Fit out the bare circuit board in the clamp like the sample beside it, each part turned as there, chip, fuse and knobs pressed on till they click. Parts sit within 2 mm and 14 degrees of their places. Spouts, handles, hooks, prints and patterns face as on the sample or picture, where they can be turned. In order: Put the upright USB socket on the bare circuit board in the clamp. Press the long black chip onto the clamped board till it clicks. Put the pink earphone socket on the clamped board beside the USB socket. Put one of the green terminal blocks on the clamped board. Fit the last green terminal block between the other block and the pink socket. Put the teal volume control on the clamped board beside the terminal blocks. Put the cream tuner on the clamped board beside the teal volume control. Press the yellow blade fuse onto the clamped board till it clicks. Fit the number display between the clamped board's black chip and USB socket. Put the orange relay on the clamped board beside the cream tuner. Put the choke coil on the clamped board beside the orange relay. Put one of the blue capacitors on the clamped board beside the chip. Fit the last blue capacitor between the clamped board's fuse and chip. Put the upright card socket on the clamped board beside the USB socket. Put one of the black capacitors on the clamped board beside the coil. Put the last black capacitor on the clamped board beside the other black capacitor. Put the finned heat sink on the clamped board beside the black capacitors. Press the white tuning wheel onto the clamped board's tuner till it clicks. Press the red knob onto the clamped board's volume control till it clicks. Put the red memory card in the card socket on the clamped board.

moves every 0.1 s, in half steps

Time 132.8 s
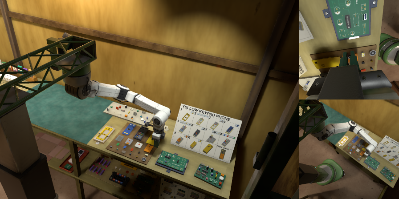C535 R533791531500600500461500408011e467722584

R572498414498502498500e578496428
R570500412e577494424
R568506416500500498500e571492420
R561522425
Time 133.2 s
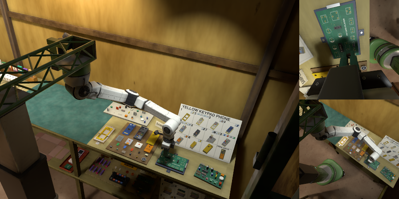C535 R547792513500600500461500408011e483721568

R549538440
R529548464
R513544485
R502530498
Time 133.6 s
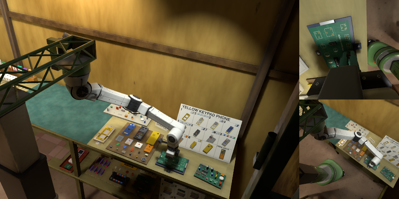C535 R552801506500600500461500408011e489723556

R500514502
R500506502
hold
R500500500
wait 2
R500502500
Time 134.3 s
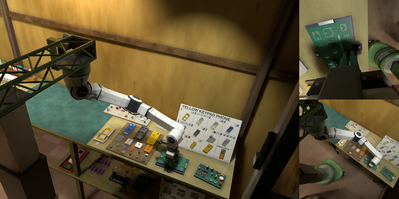C535 R552802506500600500461500408011e489724555

R500506500
R500508500
R498508500
R498510500
hold
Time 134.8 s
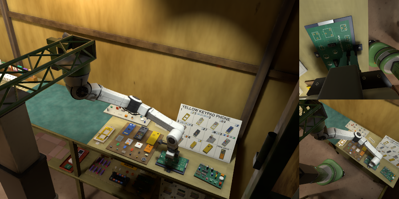C535 R553803506500600500461500408011e488724555

hold
R498504500
R498498502
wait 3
R500502498
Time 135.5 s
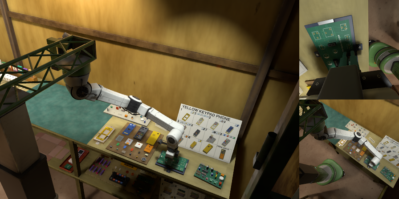C535 R552803506500600500461500408011e488724555

R500506498
R500508500
hold
hold
